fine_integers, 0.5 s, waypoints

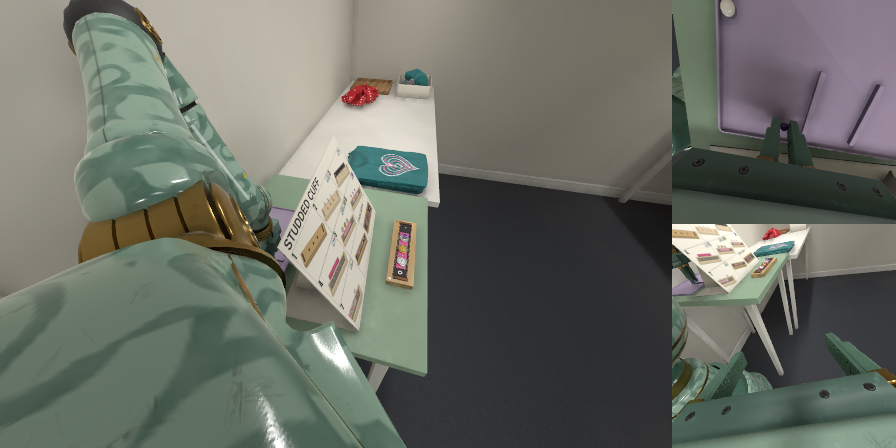R 276 -215 71, 42 81 -42, 89 -45 3, 110. L 149 499 36, 1 0 -100, 73 69 0, 12. Base. Head 60 45. Camera 110 71 569, 35 62 -70, 87 -50 0
27633,-21483,7056,-19184,-12127,-12511,11000,14861,49927,3609,12408,28811,44,1173,0,0,0,10485,7790

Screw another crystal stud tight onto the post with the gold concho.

27624,-21511,7046,-19182,-12124,-12512,11000,24405,56288,6524,3399,29857,1553,0,7,-7,-5,10477,7790
